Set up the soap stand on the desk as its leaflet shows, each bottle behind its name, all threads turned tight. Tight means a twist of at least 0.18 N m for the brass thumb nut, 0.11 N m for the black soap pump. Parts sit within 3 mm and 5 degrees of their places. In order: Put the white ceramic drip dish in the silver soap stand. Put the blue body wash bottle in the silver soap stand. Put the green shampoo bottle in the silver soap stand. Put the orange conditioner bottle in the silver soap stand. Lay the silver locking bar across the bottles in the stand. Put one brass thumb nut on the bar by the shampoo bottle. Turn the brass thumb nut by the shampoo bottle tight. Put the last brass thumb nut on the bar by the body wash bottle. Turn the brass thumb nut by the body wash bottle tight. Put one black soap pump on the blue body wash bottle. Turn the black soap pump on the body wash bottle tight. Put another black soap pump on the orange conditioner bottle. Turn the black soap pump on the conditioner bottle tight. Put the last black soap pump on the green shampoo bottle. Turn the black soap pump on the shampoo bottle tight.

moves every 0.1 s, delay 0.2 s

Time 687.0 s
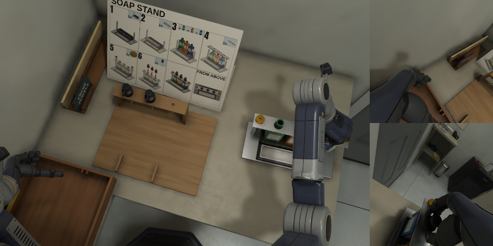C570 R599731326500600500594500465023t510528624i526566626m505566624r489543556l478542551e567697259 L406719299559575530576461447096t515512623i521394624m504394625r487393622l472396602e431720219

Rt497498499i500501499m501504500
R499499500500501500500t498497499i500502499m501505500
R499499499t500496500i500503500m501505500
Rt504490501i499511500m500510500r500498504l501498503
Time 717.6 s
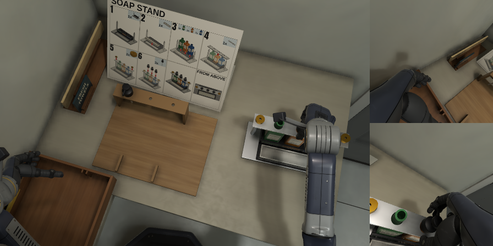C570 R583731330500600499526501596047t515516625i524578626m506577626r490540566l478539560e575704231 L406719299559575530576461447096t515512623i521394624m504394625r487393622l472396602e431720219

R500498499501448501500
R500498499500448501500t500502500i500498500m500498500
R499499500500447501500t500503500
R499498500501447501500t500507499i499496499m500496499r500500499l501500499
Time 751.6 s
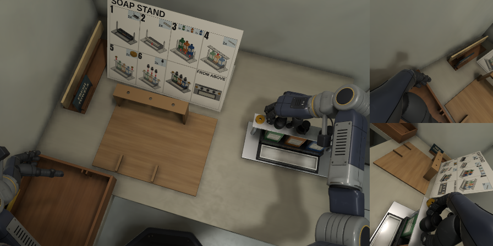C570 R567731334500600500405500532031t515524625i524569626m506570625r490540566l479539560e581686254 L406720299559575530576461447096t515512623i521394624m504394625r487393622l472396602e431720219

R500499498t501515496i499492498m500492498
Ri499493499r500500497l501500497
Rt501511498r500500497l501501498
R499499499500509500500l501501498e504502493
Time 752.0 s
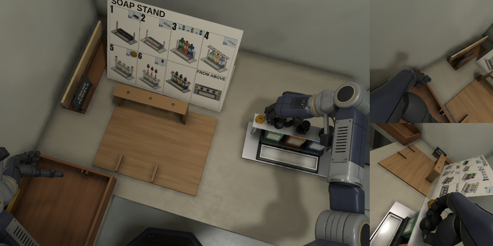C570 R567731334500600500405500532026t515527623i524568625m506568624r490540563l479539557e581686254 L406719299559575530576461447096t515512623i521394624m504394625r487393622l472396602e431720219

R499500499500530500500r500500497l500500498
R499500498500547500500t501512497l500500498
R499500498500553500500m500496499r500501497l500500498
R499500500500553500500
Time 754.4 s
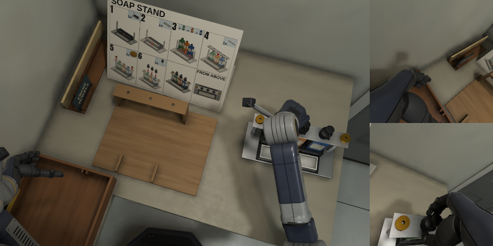C570 R567731333500600499549501587031t514524624i524570625m506570625r490541559l478540553e568706238 L406719299559575530576461447096t515512623i521394624m504394625r487393622l472396602e431720219

Rt500499500i500495500m500501500
Rt500503500i500499500m500499500
Rt501509498i499497499m500496499r500500498l500501498
Rt501512498r500500497l501500497
R500499499500503500500t501513497i499495499m500495498r500500497l501500497
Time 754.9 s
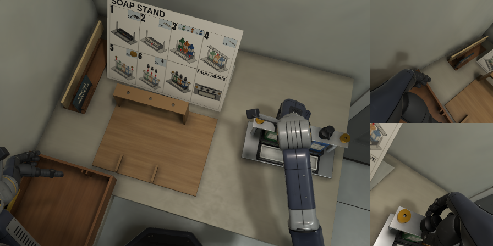C570 R567731334500600500542500591028t515525625i524567626m506568625r490540566l479539559e569706237 L406719299559575530576461447096t515512623i521394624m504394625r487393622l472396602e431720219

R500499499500514500500t501515496i499494499m500493498r500500497l501500498
R500500499500525499500i499493498r500500497l500500498
R499500499500529499500t502517495i499491498m500491497l500500498e494498519
R499500499500530500500t503519494i499490497m499489496r500500497l500500498
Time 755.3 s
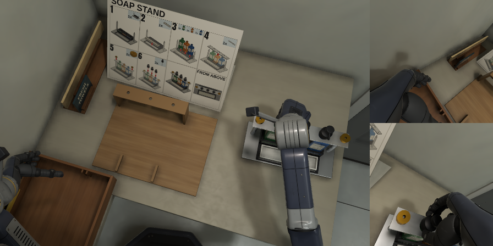C570 R567731334499600500554500584026t514527624i524567625m506568625r490540562l479539556e567707240 L406719299559575530576461447096t515512623i521394624m504394625r487393622l472396602e431720219

R500499499500529500500t505521494l500501498
R500499499500528500500t506523493i498490497m499488496r500501497l500501498
R500499499500527500500l500501498
R500499499499527500500t508523493
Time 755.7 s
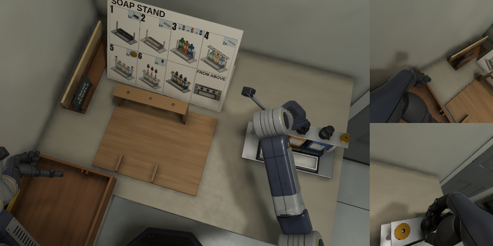C570 R567731334500600500585500552024t512528624i525566625m506568625r490540559l479540553e564706249 L406720299559575530576461447096t515512623i521394624m504394625r487393622l472396602e431720219

R500499498499528500500r500501499l500501499e493490525
R500499498500525500500
R500499498500515500500t513522493m499487495r500501499l500501499
hold
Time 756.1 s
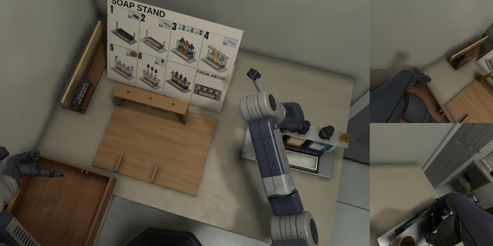C570 R567731334500600500599500514024t508528624i525566625m506568625r490541557l478541551e560702258 L406720299559575530576461447096t515512623i521394624m504394625r487393622l472396602e431720219

Rt515522493i497489497r499501499
hold
Rt516523493
hold
R500499500
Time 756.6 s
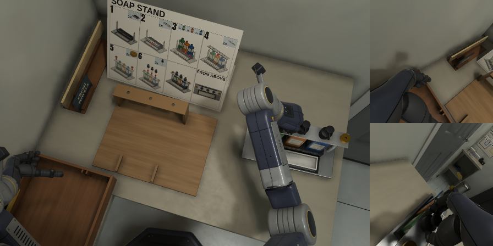C570 R567731334500600500600500507024t509528624i525566625m505567625r490543556l478542551e560702259 L406719299559575530576461447096t515512623i521394624m504394625r487393622l472396602e431720219

R501499500t517523492i497488496
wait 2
Rt512517496i498491498m500492498
Rt503505499i499498499m500498499
Rt499499500i500501500m500501500
R500498499t498498500i500502500m500502500
R500493499500501500500t499498500i500504500m500503500
R500486499t500496500i500505500m500504500
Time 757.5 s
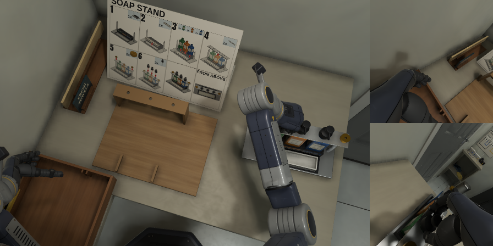C570 R567731334500600500600500506028t510525624i525567625m505568625r490543556l478542551e560702259 L406719299559575530576461447096t515512623i521394624m504394625r487393622l472396602e431720219

R499474499t503489499i500509500m500509499r500497503l500499501
R499464499t504491500i499507500m501507500r500498506l501498505
R501466498500499500500t504495500r500499505l501497505e484501510
R504472497500498500500r500500503l501499505e463514508
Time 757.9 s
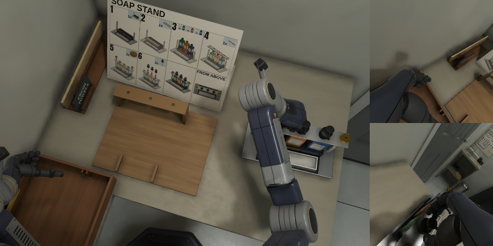C570 R567723334500600500600500505042t511518624i525575625m505575625r490541557l478541551e561698263 L406719299559575530576461447096t515512623i521394624m504394625r487393622l472396602e431720219

R505477494499498500500r500500502l500500504e460513507
R507478492499497499500t501498500i500503500m500503500r500500502e470506507
R517476485500493499500t501494500i500507500m500507500r500500502e491504499
R528475477500489499500r500500502l501500501
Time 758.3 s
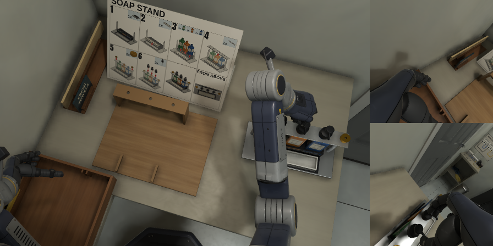C570 R569710333499600500600501508048t514515624i524578625m506578625r490540562l478539558e546703266 L406719299559575530576461447096t515512623i521394624m504394625r487393622l472396602e431720219

R537482471500486500500r500500502
R540491469500484500500r500500502
R540495469500483500500
R540496469500483500500
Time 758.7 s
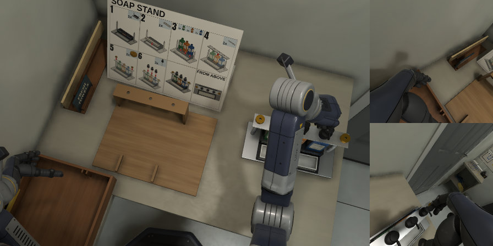C570 R582701322500600500597500526060t515510624i524584625m506584625r490540565l479539559e552706259 L406719299559575530576461447096t515512623i521394624m504394625r487393622l472396602e431720219

R540497468500483500500
R540497468500483499500
R540497468500483499500
R540497468500483500500
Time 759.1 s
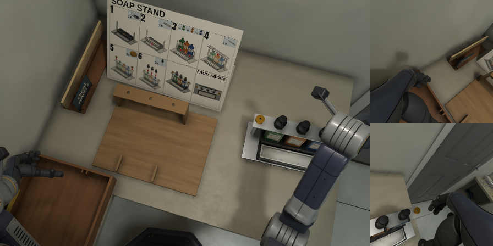C570 R601700309499600500586501550060t515509624i524584625m506584625r490540566l479539559e558708249 L406719299559575530576461447096t515512623i521394624m504394625r487393622l472396602e431720219

R537501471500485500500
R532505475500487500500
R520508483500491500500
R509509491500496499500
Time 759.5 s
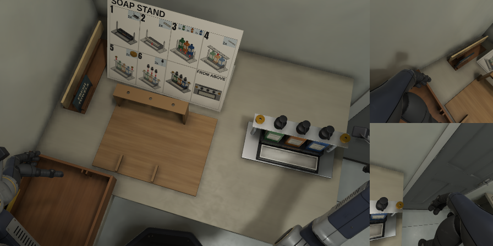C570 R618700296500600500572501570060t515509624i524584625m506584625r490540566l479539559e565707243 L406719299559575530576461447096t515512623i521394624m504394625r487393622l472396602e431720219

R502507496500499499500
hold
hold
hold
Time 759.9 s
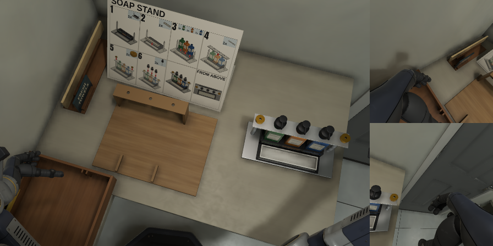C570 R622704292500600500567500574060t515509624i524584625m506584625r490540566l479539559e564708241 L406719299559575530576461447096t515512623i521394624m504394625r487393622l472396602e431720219

hold
hold
hold
R498499499
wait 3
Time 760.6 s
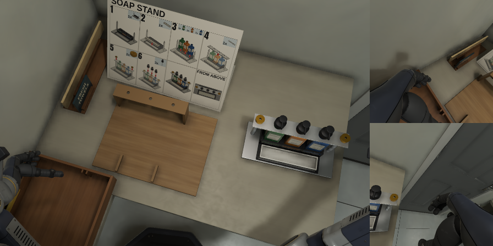C570 R622704292500600500567500574060t515509624i524584625m506584625r490540566l479539559e564708241 L406719299559575530576461447096t515512623i521394624m504394625r487393622l472396602e431720219

hold
hold
hold
hold
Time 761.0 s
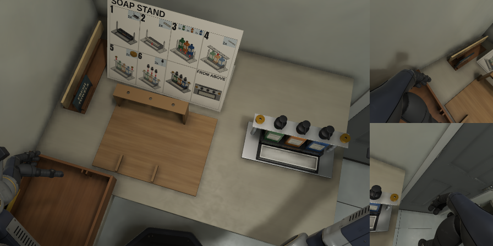C570 R622704292500600500567500574060t515509624i524584625m506584625r490540566l479539559e564708241 L406719299559575530576461447096t515512623i521394624m504394625r487393622l472396602e431720219

hold
hold
hold
hold
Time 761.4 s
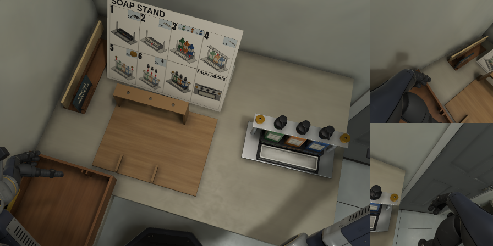C570 R622704292500600500567500574060t515509624i524584625m506584625r490540566l479539559e564708241 L406719299559575530576461447096t515512623i521394624m504394625r487393622l472396602e431720219

done
